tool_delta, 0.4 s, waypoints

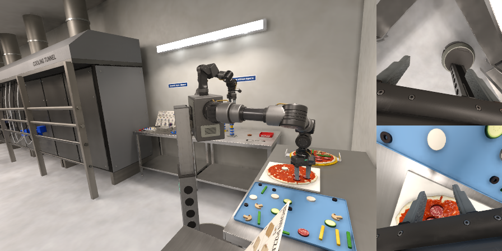R 584 537 985, 0 100 0, -100 0 -10, 52. L 387 213 1763, 0 100 0, 10 0 -100, 110. Base. Camera 624, -2 20 98, 100 8 0

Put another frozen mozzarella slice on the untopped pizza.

R584514529500500500500 L500500500 B500500500
